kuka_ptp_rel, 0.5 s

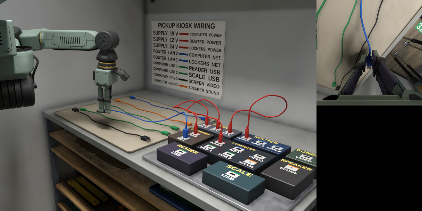R joints -77 105 78 130 72 94 4, 565 74 894, -4 7 -100, -85 -53 -1, 14. Torso joints 615. Base. Camera 6 -833 1207, 64 71 -28, 74 -67 -1

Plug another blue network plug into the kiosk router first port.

PTP_REL {A1 -0.09, A2 5.22, A3 -13.00, A4 -4.57, A5 -10.43, A6 -2.20, A7 -16.60}
GRIP(8.7)
